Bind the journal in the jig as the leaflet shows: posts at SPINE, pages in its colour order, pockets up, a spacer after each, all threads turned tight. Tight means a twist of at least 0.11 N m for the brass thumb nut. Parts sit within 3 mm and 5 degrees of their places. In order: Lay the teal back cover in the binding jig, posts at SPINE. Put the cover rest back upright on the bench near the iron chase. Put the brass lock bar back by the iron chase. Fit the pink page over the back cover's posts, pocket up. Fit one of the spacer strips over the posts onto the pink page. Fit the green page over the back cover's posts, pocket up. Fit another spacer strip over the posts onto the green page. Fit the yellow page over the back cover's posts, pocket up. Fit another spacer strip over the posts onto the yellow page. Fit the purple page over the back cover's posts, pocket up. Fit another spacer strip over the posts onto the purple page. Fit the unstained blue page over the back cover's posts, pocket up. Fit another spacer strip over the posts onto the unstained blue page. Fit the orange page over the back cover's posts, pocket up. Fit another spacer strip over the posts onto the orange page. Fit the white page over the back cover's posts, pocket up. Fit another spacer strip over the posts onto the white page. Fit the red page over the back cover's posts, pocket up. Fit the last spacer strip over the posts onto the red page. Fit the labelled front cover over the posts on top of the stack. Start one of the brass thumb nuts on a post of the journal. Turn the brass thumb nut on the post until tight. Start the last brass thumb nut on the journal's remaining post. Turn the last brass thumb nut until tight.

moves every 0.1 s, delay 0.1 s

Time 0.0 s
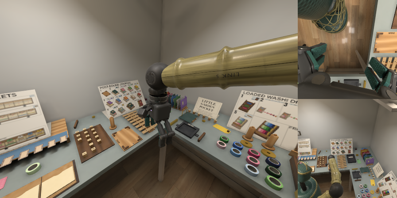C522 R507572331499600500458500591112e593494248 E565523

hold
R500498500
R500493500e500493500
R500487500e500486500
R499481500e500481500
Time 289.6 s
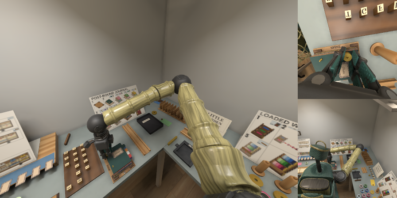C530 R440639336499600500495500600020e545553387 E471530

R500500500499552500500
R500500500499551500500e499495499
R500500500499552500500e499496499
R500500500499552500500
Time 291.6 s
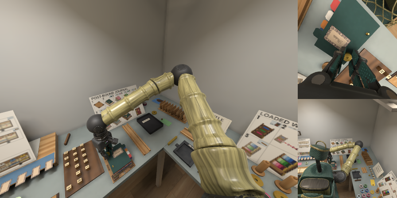C530 R439639336500600501436500423020e541536382 E471530

R500500500499552500500e499492498
R500500500499552500500
R500500500499552500500e498489496
R500500499499552500500e499491497
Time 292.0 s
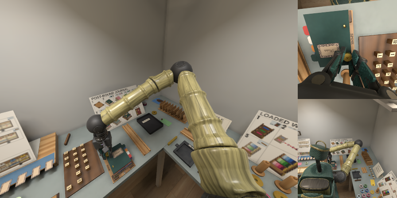C530 R439639336500600500401500490020e540532381 E471530

R500500499499552501500e498490496
R500500499499552501500
R500500499499551500500e496487494
R500500500499536500500
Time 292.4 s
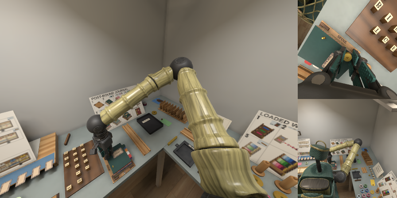C530 R439640336500600500422499563020e538527378 E471530

R500500500499516500500
hold
hold
R500500500500499500511
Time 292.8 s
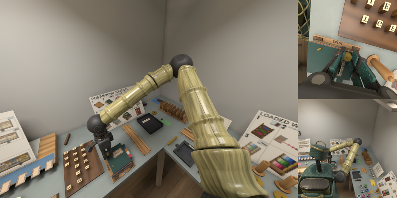C530 R440639336500600500439500579020e538526378 E471530

hold
R500499500500500500500
hold
R500500499500494500500e500503501
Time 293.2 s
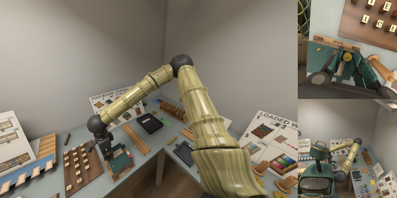C530 R440639336499600500439500579031e538526378 E471530

R500500499501474500500e502509504
R500500500501456500500e503512505
R500500500501450500500e504513506
R500500500501448500500e504514506
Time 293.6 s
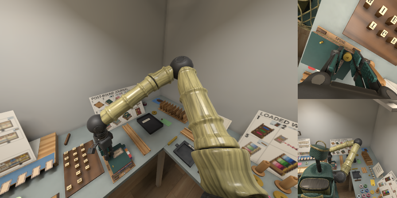C530 R440639336499600500410499544031e540530380 E471530

R500500500501448499500e503513505
R500501500501448499500
R499500500501448500500e503511504
R499500499501449500500e503512505
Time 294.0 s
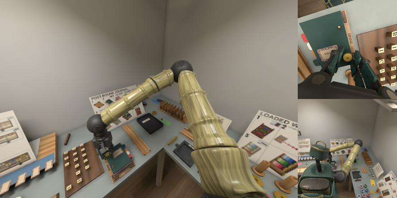C530 R440639336500600500405500468031e541535382 E471530

R500500500501448500500e504512505
R500500500501448500500e504510504
R500500499501448499500e502511504
R500500500501449499500
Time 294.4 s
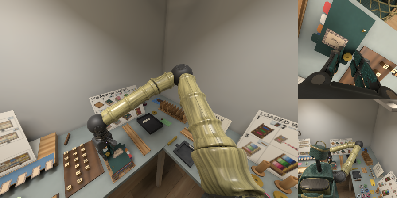C530 R440639336499600500454500411031e542540383 E471530

R500500500501448500500e503509503
R500500500501448500500
R500500500501448500500e501508502
R499499500501448500500e503509503
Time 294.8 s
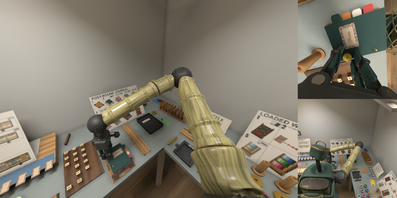C530 R440639336500600500530500405031e543543384 E471530

R500500499501448500500e503510503
R500500500501448499500e502508503
R500500500501448499500
R499500500501448500500e501507502
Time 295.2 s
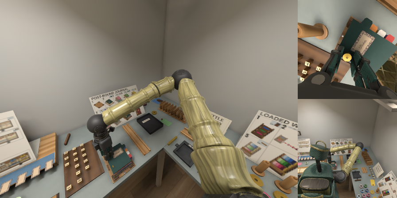C530 R439639336500600500589500453031e544546385 E471530

R500500499501448500500e501509502
R501500500501448500500e503508502
R500500500501448500500e503507502
R499500500501452500500
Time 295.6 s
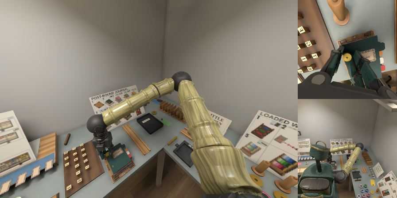C530 R440639336500600500596500529031e545550386 E471530

R500500500500470500500e500503500
R500500500500489500500
R500500499500498500500
hold
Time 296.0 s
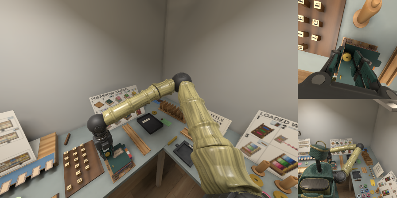C530 R440639336499600500579500562031e545550386 E471530

hold
R500500500500501500485
hold
hold
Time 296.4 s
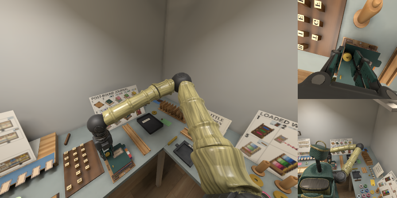C530 R440639336499600500579500561020e545550386 E471530

hold
hold
hold
R500500500500521500500e500499500
R500500500499542500500
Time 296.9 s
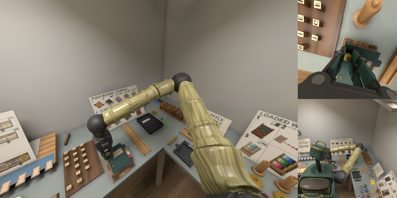C530 R440639336499600500586500551020e545550386 E471530

R500500500499550500500e500494499
R500500500499550500500e500495499
R500500500499551500500e498494498
R500500500499551500500e498494498
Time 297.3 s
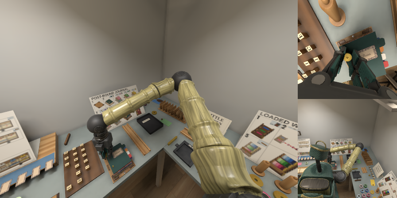C530 R440639336500600500598500479020e544547386 E471530

R500500500499551500500e498494498
R500500500499551500500e498493498
R500500500499551500500e499492498
R500500500499551500500e499493498
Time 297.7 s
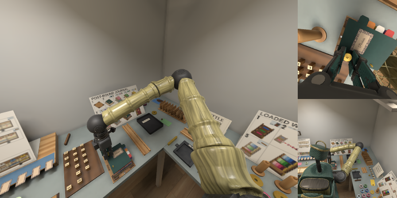C530 R440640336499600500555500417020e544544385 E471530

R500500500499550500500
R500500500499551500500e497492497
R500500500499551500500e499493498
R500500500499551500500e497492497
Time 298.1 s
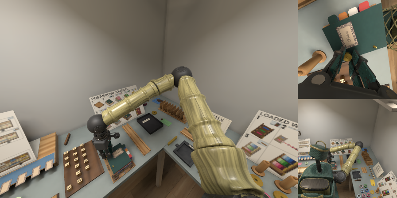C530 R440639336499600500483500401022e543541384 E471530

R500500500499551500500e497491497
R500500500499539500500
R500499500500518500500
hold
